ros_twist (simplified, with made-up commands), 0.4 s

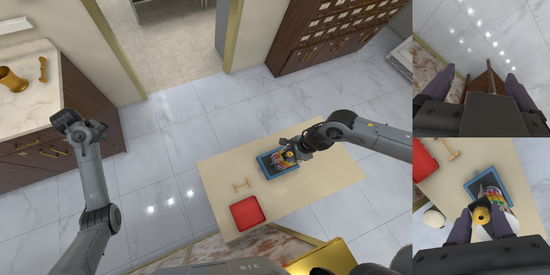R 362 -408 308, -1 0 -100, 99 -10 -1, 37. L 508 431 332, 0 0 -100, 81 -58 0, 94. Base. Camera 216 -6 1009, 36 -4 -93, -11 -99 0

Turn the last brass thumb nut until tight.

right_twist: {linear: {x: -0.001, y: 0.001, z: 0.001}, angular: {x: 0.00, y: 0.00, z: 1.00}}
right_gripper: {position: 0.000}
left_twist: {linear: {x: 0.000, y: 0.000, z: 0.000}, angular: {x: 0.00, y: 0.00, z: 0.00}}
left_gripper: {position: 0.094}
cmd_vel: {linear: {x: 0.000, y: 0.000}, angular: {z: 0.000}}
